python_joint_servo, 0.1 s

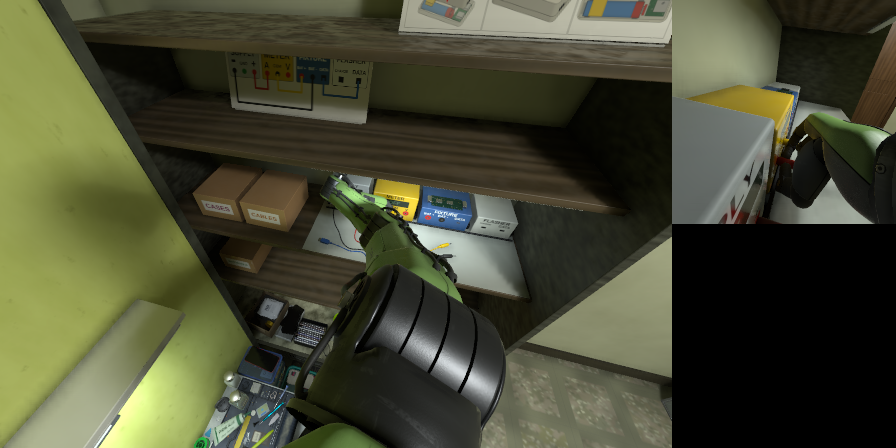R joints 18 53 47 -101 144, 258 -735 978, -11 -47 -87, -97 -15 20, 0, tips 16 37 106, 19 58 108, 6 45 63, -10 43 56. Torso joints 832. Base. Head -63 45. Camera 88 -72 1590, 32 -63 -71, -89 -46 0
arm.servo_j([0.308, 0.926, 0.812, -1.760, 2.509])
arm.gripper.move(0.000)
arm.move_thumb(0.016, 0.037, 0.106)
arm.move_index(0.019, 0.058, 0.108)
arm.move_middle(0.006, 0.045, 0.063)
arm.move_ring(-0.010, 0.043, 0.056)
torso.move(0.832)
base.move(0.000, 0.000, 0.000)
head.move(-1.093, 0.787)

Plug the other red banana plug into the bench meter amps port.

arm.servo_j([0.310, 0.924, 0.806, -1.757, 2.508])
arm.move_thumb(0.019, 0.044, 0.102)
arm.move_index(0.020, 0.050, 0.104)
head.move(-1.091, 0.786)
